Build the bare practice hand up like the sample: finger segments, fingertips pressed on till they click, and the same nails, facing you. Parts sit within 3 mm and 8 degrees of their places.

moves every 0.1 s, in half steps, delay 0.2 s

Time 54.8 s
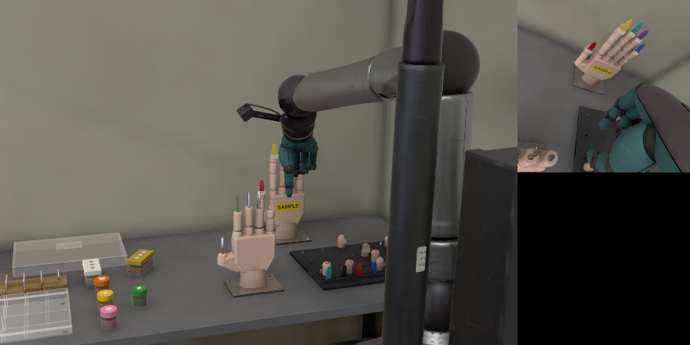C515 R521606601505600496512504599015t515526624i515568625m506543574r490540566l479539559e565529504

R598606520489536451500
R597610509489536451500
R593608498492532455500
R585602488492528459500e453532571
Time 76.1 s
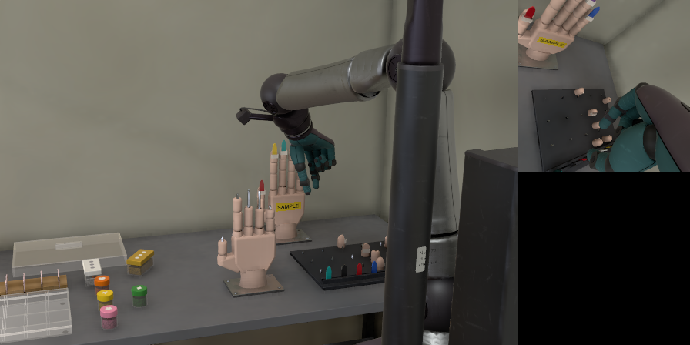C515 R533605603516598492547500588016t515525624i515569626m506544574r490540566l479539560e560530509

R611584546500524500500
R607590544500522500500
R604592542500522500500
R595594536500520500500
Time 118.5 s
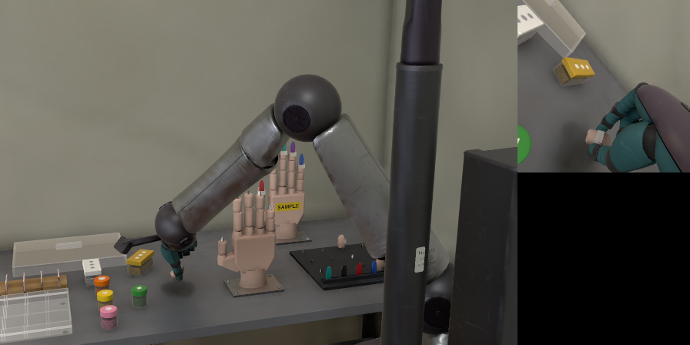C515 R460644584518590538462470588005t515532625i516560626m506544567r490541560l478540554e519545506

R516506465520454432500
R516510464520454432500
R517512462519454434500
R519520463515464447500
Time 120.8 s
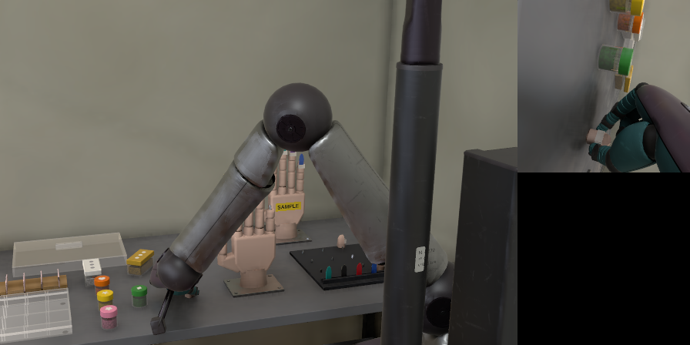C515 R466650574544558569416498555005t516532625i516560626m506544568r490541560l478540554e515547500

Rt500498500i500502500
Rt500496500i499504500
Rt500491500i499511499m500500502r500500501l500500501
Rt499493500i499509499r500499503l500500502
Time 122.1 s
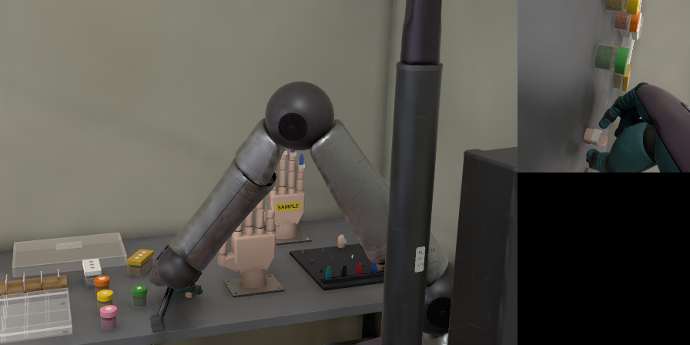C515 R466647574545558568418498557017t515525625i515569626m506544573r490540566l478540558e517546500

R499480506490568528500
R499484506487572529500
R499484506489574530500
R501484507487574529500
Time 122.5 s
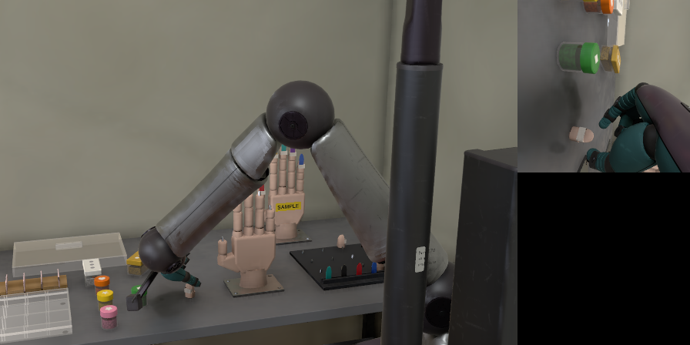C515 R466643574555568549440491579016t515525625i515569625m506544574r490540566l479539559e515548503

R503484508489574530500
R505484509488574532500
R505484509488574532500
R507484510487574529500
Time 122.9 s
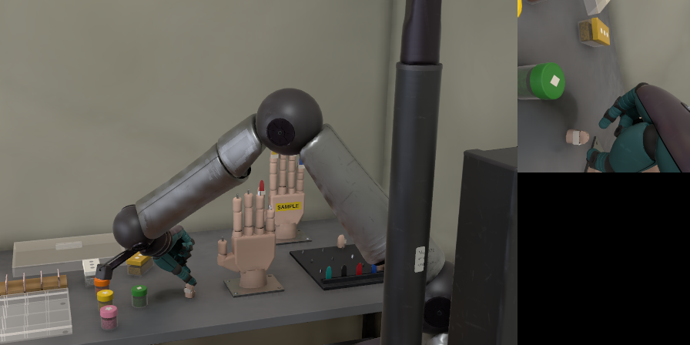C515 R466642575557580521478490597016t515525625i515569625m506544574r490540566l479539559e512551507

R507482510487572529500
R507490508489560524500
R507506508
R506516505497518507500
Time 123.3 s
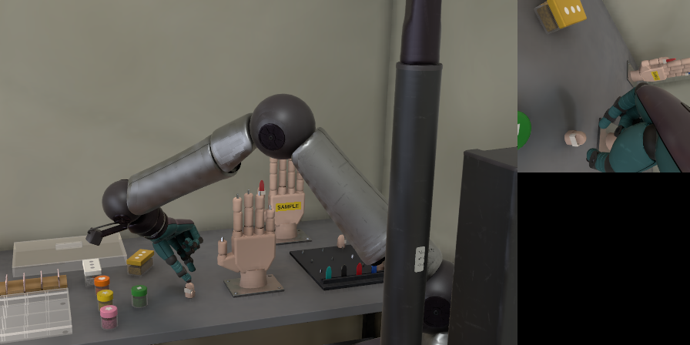C515 R466640575545589494519497598016t515525625i515569625m506544574r490540566l479539559e510554513

hold
R504508502
hold
R503500499
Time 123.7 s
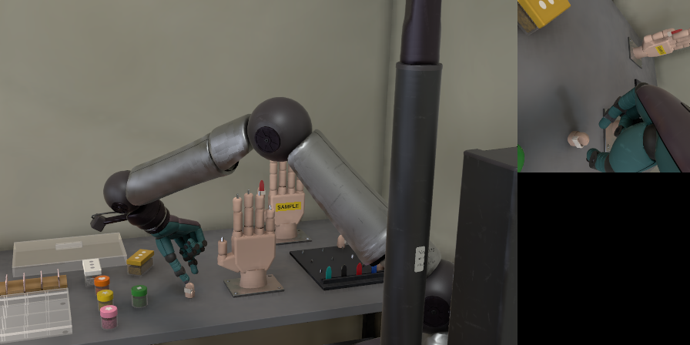C515 R466642576540591487530500595016t515525625i515569625m506544574r490540566l479539559e509555515

hold
hold
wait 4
R503500499500514500500
R502506501500524500500
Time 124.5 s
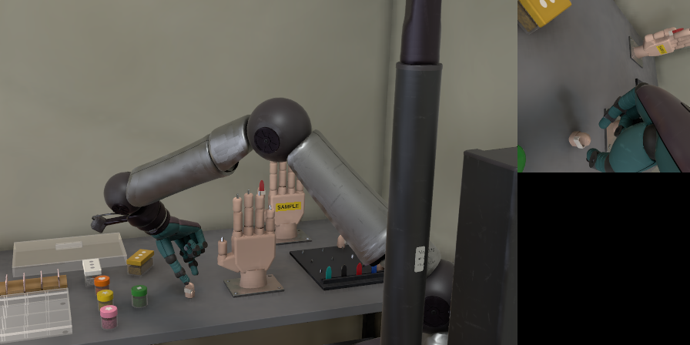C515 R466642576540591487530500595016t515525625i515569625m506544574r490540566l479539559e509555515

R502514501500524500500
R502522501
R503524499
R503520499
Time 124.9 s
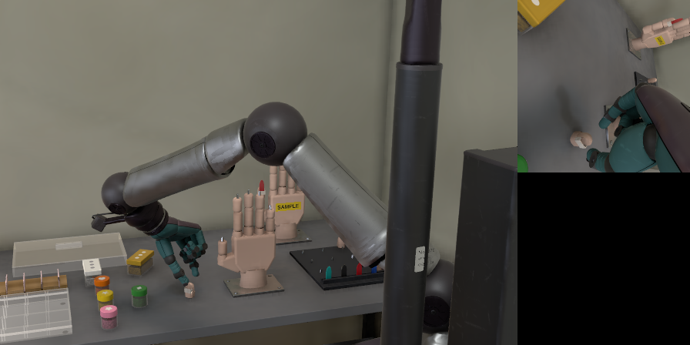C515 R466643576539591483540500592016t515525625i515569625m506544574r490540566l479539559e507558516

R503512499
R503506499
hold
hold
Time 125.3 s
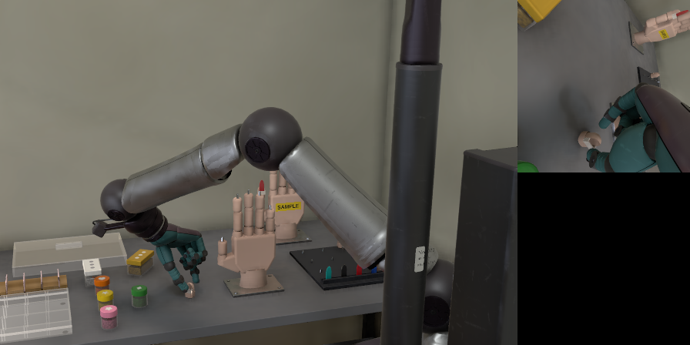C515 R466646576538591482541500591016t515525625i515569625m506544574r490540566l479539559e506559517

hold
Rt500505500i500495500
hold
Rt500505500i500495500
Rt499505500i500494500
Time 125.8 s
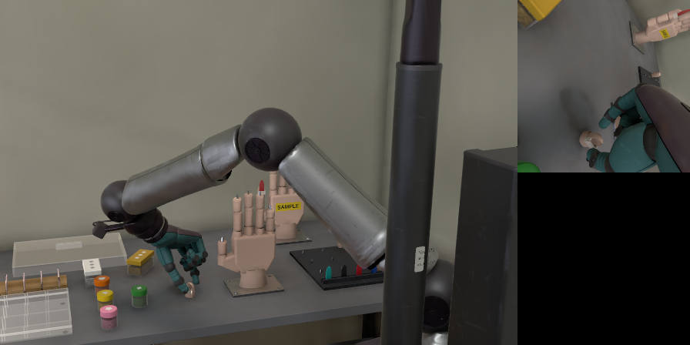C515 R466647576538591483541500591013t516527625i515567626m506544574r490540566l479539559e506559517

Rt499504500i500495500
Rt499505500i500494500
Rt500505500i501494500
Rt501504499i501495499
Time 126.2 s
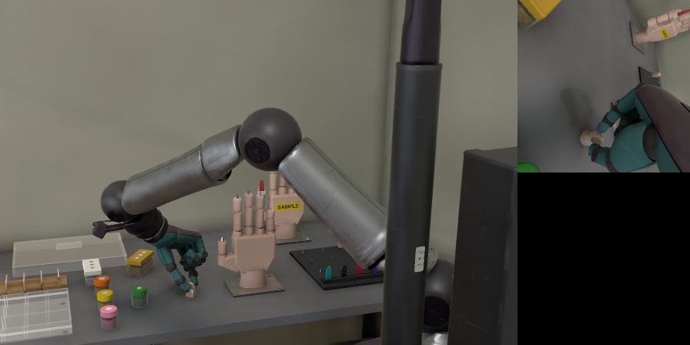C515 R466647576538591483541500591005t515532625i515561626m506544574r490540566l479539559e506559517

R503498499t501507497i501492497m500500498r500501498l500500499
R503494499t502507497m500500497r500500497l500500497
R503486499t501510497i501491497
R504464500500494500500t501510498i501491498m500500497r500500497
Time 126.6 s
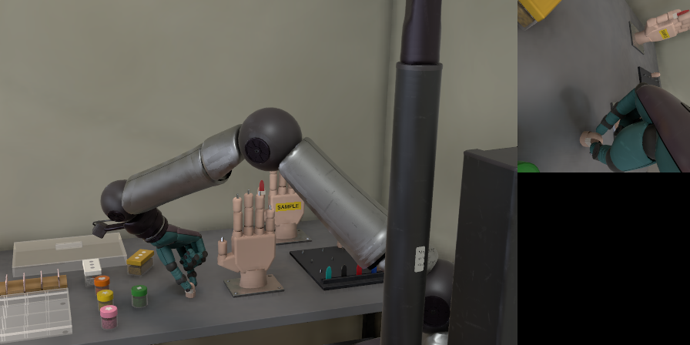C515 R466646576538591483541500591001t514535624i516558625m506544573r490540565l478539559e506559517

R506442501500484500500t501511497i502490497m500500497l501501498
R511424500500472500500t501512497i502488496m500500497r500501497l501501498
R514418502502462501500
R519418502502456501500t501514496i502486495m500500497r500501497l500501498
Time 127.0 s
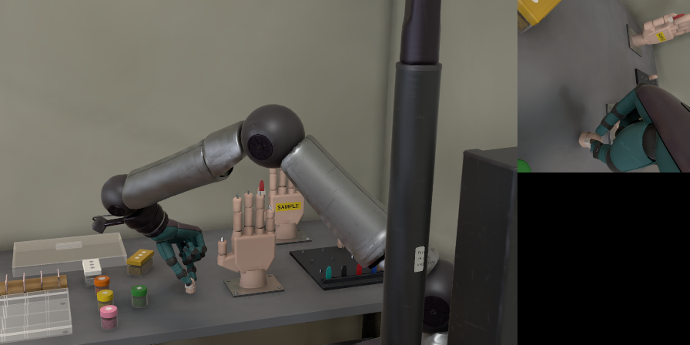C515 R467641576539591484537500593000t515536624i516557626m506544569r490540562l479540556e509555515

R523422504503454499500t502515495m500500497l500500498
R527424508503452499500i503485495m500500497r500501497l500501498
R531428509503452499500
R536430512502452501500t502511497i502489496m500500497r500501498l500501498
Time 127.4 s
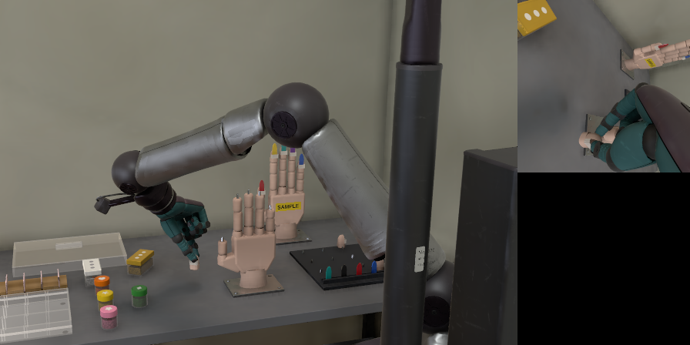C515 R470627577542591496511499599000t514536624i516557626m507544566r490541558l478541553e520546511

R543432513502452501500t501508498i500491497m500501498
R551440519502454501500r500501499
R556452521502460501500t502509497i501492497
R549478518500472500500
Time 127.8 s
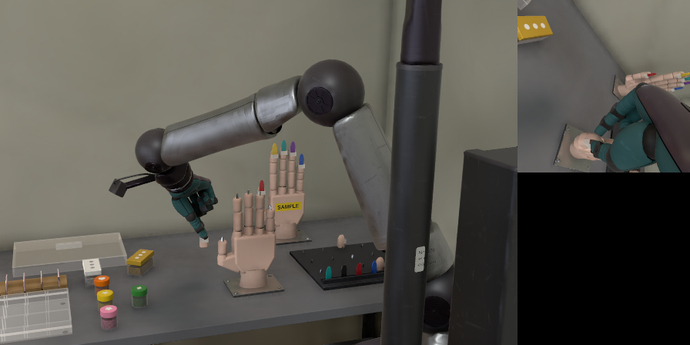C515 R476616580541591508485498599001t514535625i516557626m507545563r490542556l478542551e534537508

R534498511
R519508506
hold
hold
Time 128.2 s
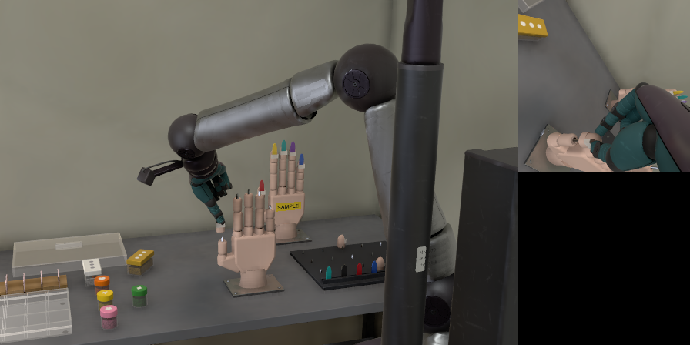C515 R482614582540591513473498596000t515536624i516557626m507545563r490542556l478542551e541534507

hold
hold
R503502499503500503500
R503506499504498506500
R503508499
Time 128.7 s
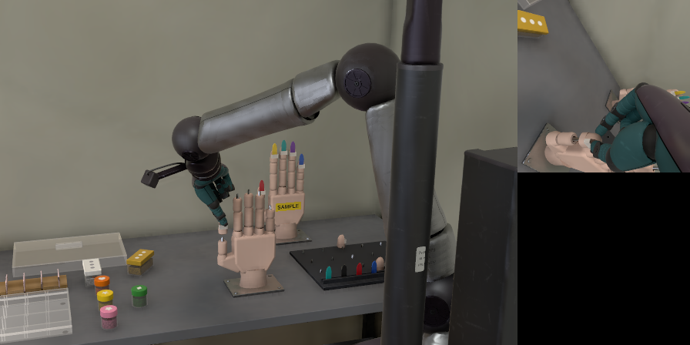C515 R482615583540591513473498596000t515536624i516557626m507545563r490542556l478542551e542534506

R503510499
R503510499
R503510499
R503508499
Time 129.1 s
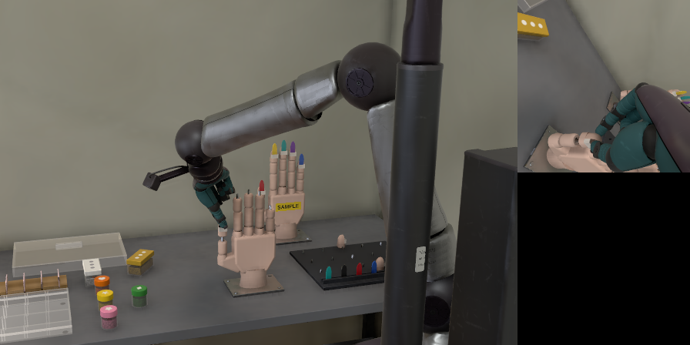C515 R482617583538591515472496596000t515536624i516557626m507545563r490542556l478542551e542534506

R503508499
R504508500t502510497i501489496
Rt503511497i502488496
Rt503513496i502487495
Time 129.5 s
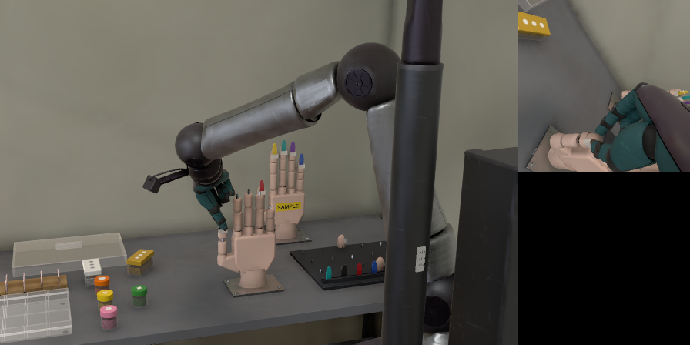C515 R482617583538591515472496596000t514536624i516557626m507545563r490542556l478542551e542534506

Rt504514496i503485495
Rt504515495i502485494
hold
R503506497
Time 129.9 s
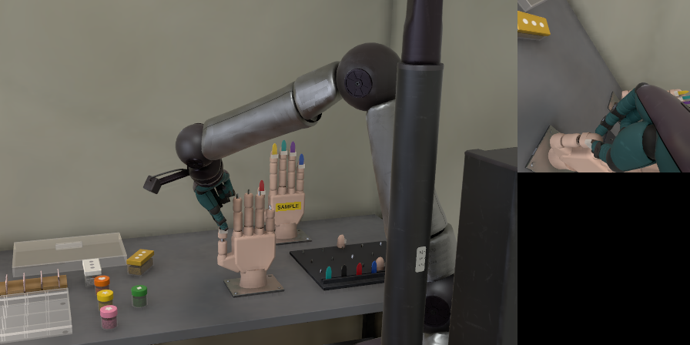C515 R482617583538591515472496596000t514536624i517557626m507545563r490542556l478542551e542534506

R503510497
R503516497
R504524495
R505530494
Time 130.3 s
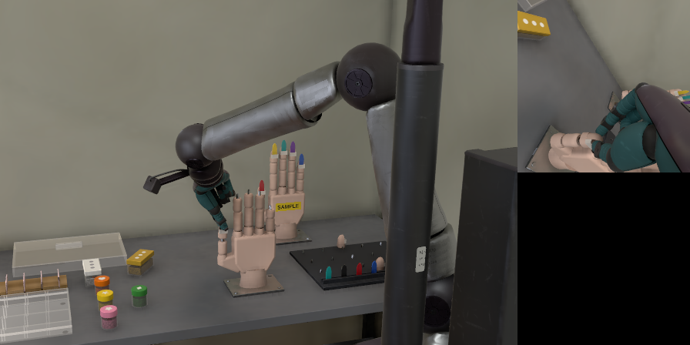C515 R482618583537592515472496596000t513537624i516557626m507545563r490542556l478542551e542534506

R505528494
hold
R505510498
R505500502
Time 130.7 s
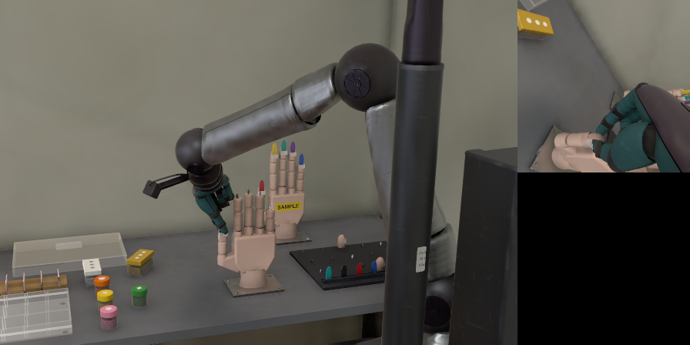C515 R482619582537592516472495596000t512538624i516558626m507545563r490542556l478542551e541534506

R505496502
R505494502t504514496
hold
hold
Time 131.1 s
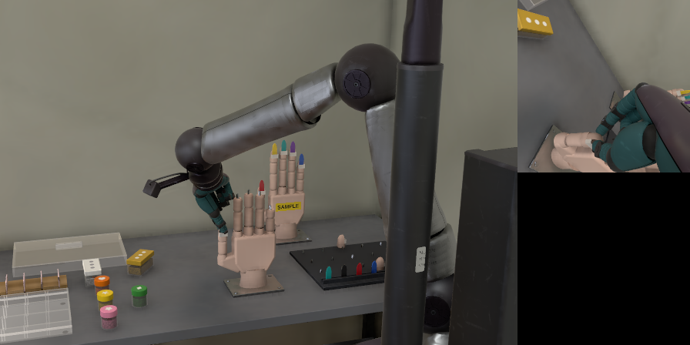C515 R482619582538591515472496596000t514537624i516557625m507545563r490542556l478542551e541534506

hold
Rt501511496i502489496
R504496500t500504499i500496499
Rt500499500i500501500
Rt500497500i500503500
Rt500495500i500505500
Rt500488499i499512499m500498503r500499502l501498502
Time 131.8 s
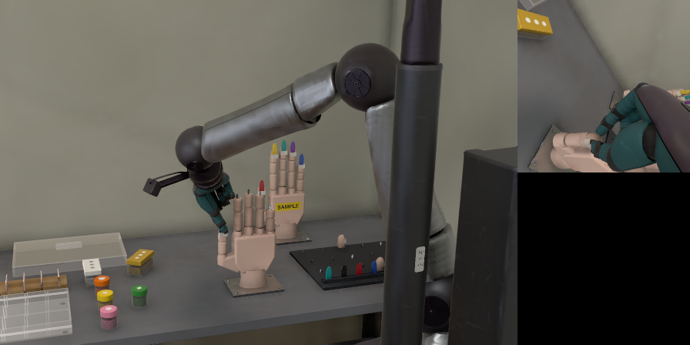C515 R482618583538591515472496596002t514535625i516558626m507545563r490542556l478542551e542534506

Rt501491500i499509500m500499503r500498506l501497503
Rt501494500m500499507r500500505l500499504
Rt501499500m500500506r500499503l500499503
Rm500501504r500500502l500500502
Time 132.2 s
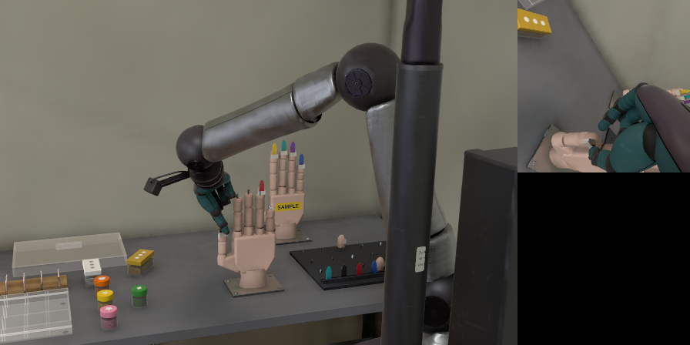C515 R482618583538591515472496596016t515525624i515569625m507544567r490541561l479539554e542534506

Rm499501503r500500502l500500502
R503496499r500500502l500500502
R502490501i500499500m500500502r500500502
R499472502500498500500m500500502r500500502l500500502
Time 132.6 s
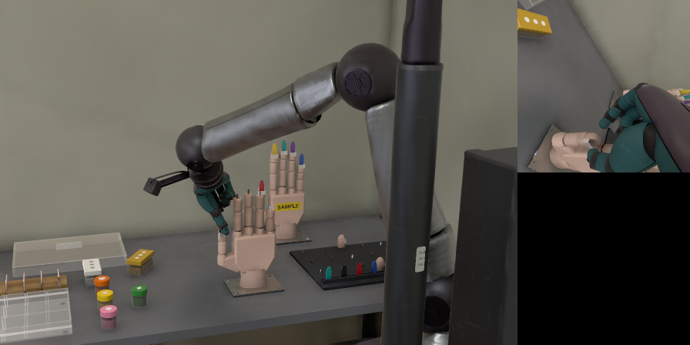C515 R482618583538591515472496596017t515525624i515569626m506544572r490541563l478539557e542534506

R492454507497494501500
R485438524497484503500m500500501r500500502l501500502
R481434546494474504500m500499501r500499501
R491448573491462505500
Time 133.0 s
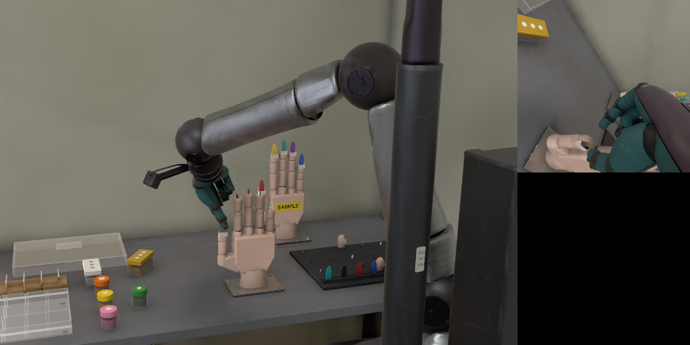C515 R481613584537592515469497595016t515525624i515569626m506544573r490541565l478539559e543533506

R509466596489454506500
R537490609487448505500
R561506613484442506500
R582520611483438508500
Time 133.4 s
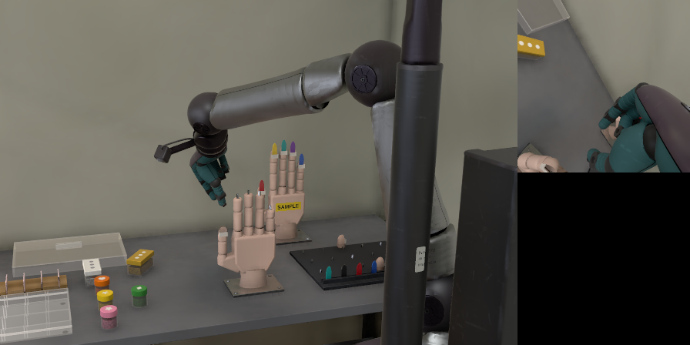C515 R481607597531593517449502586016t515525624i515568626m506543574r490540566l479539559e546533511

R595528606484434510500
R604536600484434510500
R610540591484432510500
R614542584484432510500
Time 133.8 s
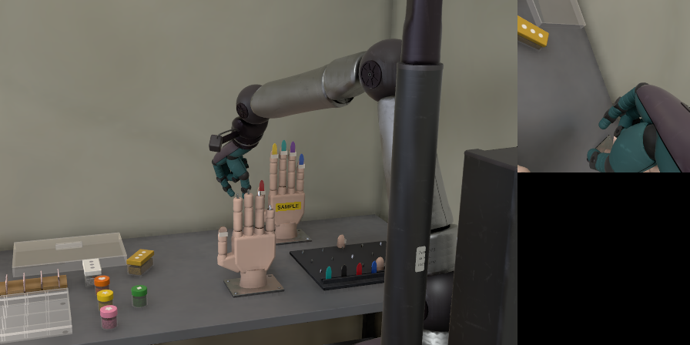C515 R493611614522596516423507563016t515525624i515568626m506543574r490540566l479539559e554533521

R616544579484430510500
R619544571484430510500
R622546566484430510500
R625550558484432510500
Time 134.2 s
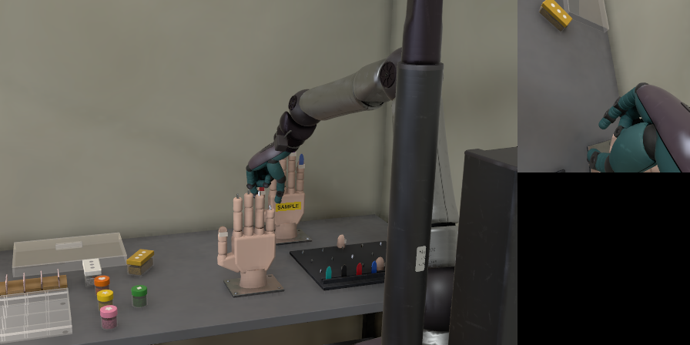C515 R513619628511599513403508525016t515525624i515568626m506543574r490540566l479539559e566539538

R627552555484434510500
R628556547485438509500
R627558540484442506500
R617558528487448505500
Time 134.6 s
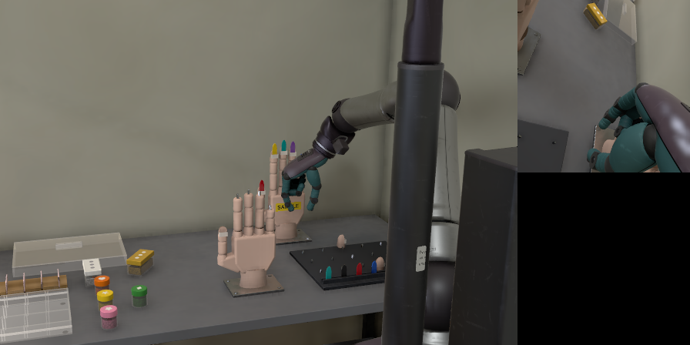C515 R532628636502600507401503489016t515525624i515568626m506543574r490540566l479539559e577551555

R603558520488456503500
R577552510492470503500
R551544503
R527530499
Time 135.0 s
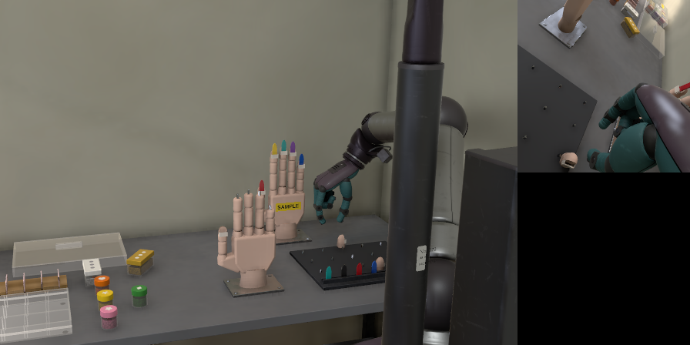C515 R547636640499600501405500468016t515525624i515568626m506543574r490540566l479539559e584565566

hold
hold
hold
hold
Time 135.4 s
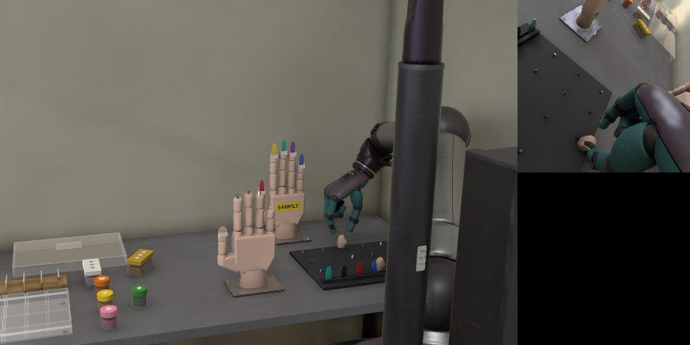C515 R550640640499600501406499465016t515525624i515568626m506543574r490540566l479539559e585567568

hold
hold
R498498499
R496498498
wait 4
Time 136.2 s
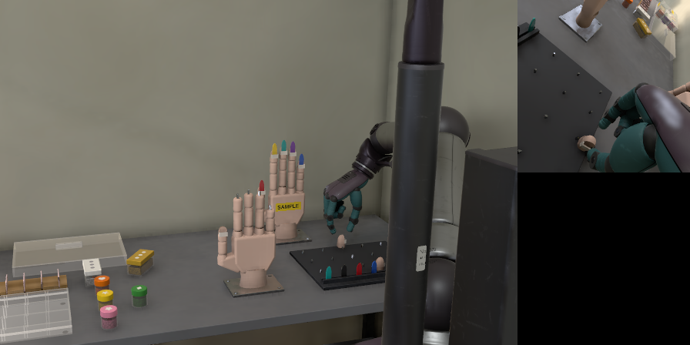C515 R550640640499600501406499465016t515525624i515568626m506543574r490540566l479539559e585567568

R500510496
R500520496500498500500
R500528496
R499526497
R499518497
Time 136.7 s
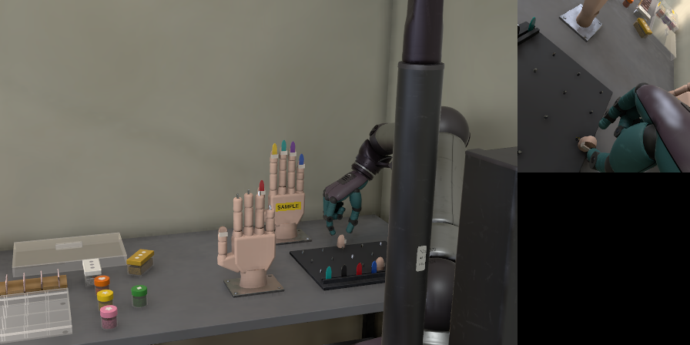C515 R550642639499600501406499465016t515525624i515568626m506543574r490540566l479539559e585568568

hold
hold
R501500498
hold
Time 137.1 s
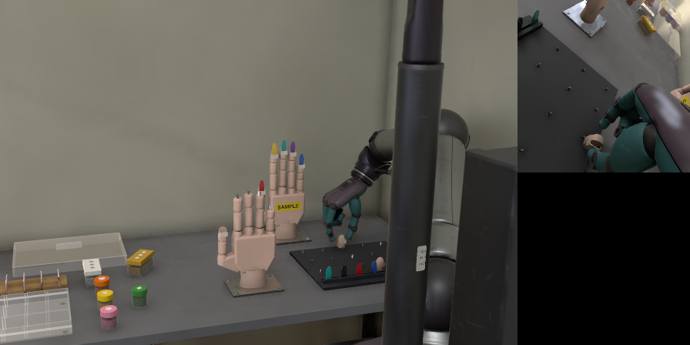C515 R549645639499600500406499465016t515525624i515568626m506543574r490540566l479539559e585569569

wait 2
Rt500504500i500495500
hold
Rt500504500i500494500
Rt500504500i500494500
Rt500504500i501494500
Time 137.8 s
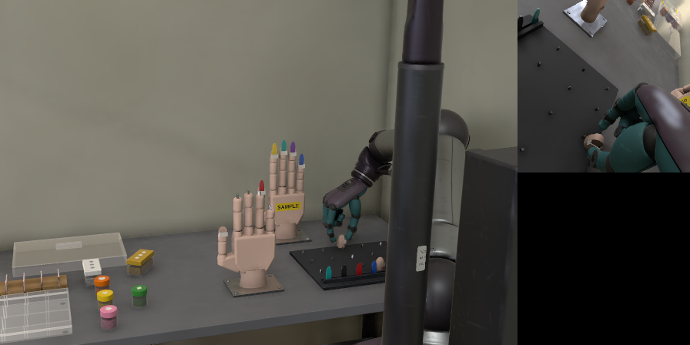C515 R550645639499600500406499465010t515528624i515564626m506543574r490540566l479539559e586569569

Ri501494500
Rt500499500i500498499
Rt501505499i501493498m500500499r500500499l500500499
Rt501511497i502489496m500500497r500500497l500500497
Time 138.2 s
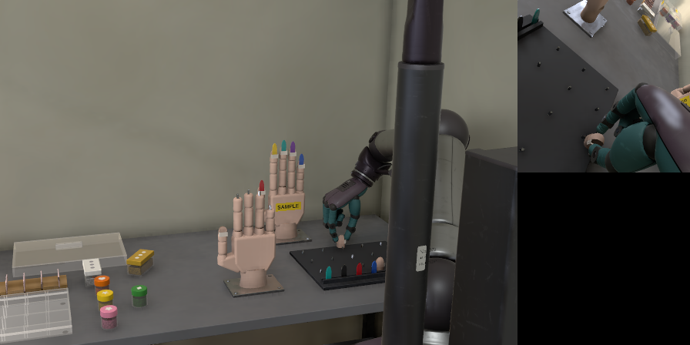C515 R549645639499600500406499465006t515531625i516559626m506543574r490540566l479539559e586569569

Rt501516495i502487495
Rm500500497r500500497
R499494497t501511497i501489496m500500497r500500497l501501498
R499488497500502500500i502489497m500500497l501501498
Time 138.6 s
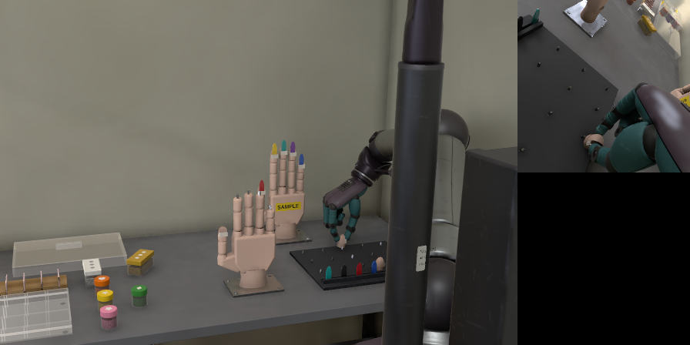C515 R550644639499600501406499465000t515534623i516556625m506543571r490540563l479539557e585569569

R493472490500506500500t502510497i502488496m500500497r500500497l501501498
R484456477500516500500t502512497m500500497r500500497l500500498
R465440456500534500500
R447430437500552500500t501513496i502488495m500500497r500501497l500500498
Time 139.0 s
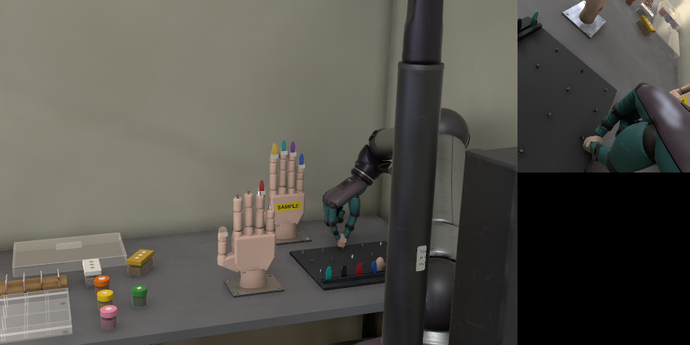C515 R549642639499600500406499466000t515534624i516555625m506544568r491540560l479540554e585566567

R436428423500566500500
R432430417499574502500
R434434418501578503500t502513496m500501498r499501499l500501499
R435436420501578503500
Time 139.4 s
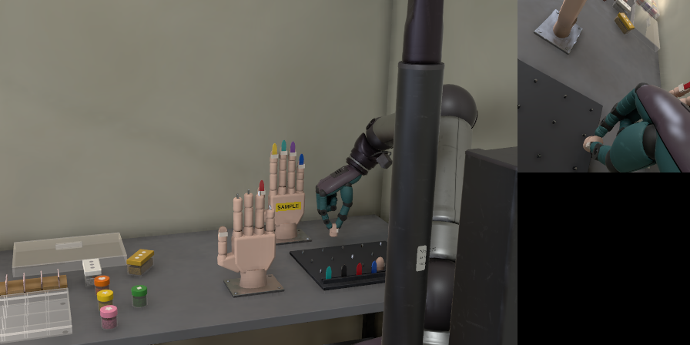C515 R539631628499600501400499498000t515534624i516555625m506544565r491541557l479540552e583549551

R439438422500578500500
R438438424500578500500m500501499r500502499l500501499
R440438425500578500500
R440436425501578503500
